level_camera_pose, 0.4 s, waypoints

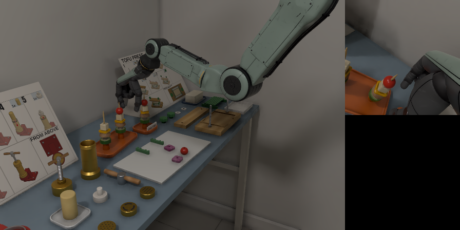R -166 439 1220, 0 100 0, -84 0 55, 30, tips 20 22 149, 20 89 150, 8 53 87, -13 49 79. Camera 577, 0 36 93, 100 0 0
R458610555500600500416500555030t500500500i500500500m500500500r500500500

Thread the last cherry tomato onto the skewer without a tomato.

R490619535500600500416500555030m499500502r500500501
